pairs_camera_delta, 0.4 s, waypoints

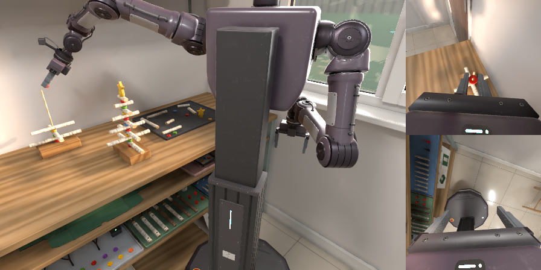R 392 56 1146, 1 89 46, 90 19 -39, 110. L -653 -216 1058, -63 75 19, -27 -44 85, 21. Base. Camera 611, -1 -88 -47

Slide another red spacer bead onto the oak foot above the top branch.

R: position x=+0 y=+0 z=+0 rotation rx=+0.1 ry=+0.0 rz=+0.0 | L: position x=-20 y=-1 z=-5 grip=-20 | base forward=+0 left=+0 turn_left=+0.0
